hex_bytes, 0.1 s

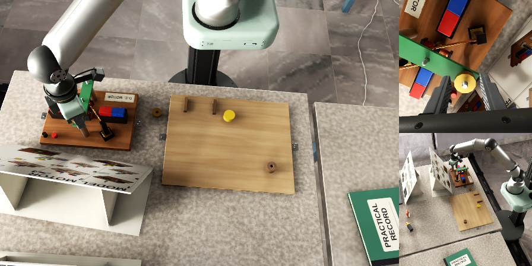R -270 803 427, 0 100 0, 51 0 -86, 40. Base. Camera 923, 6 90 44, 100 -6 0

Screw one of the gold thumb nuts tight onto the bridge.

8008008008027FE54EA2D800800800
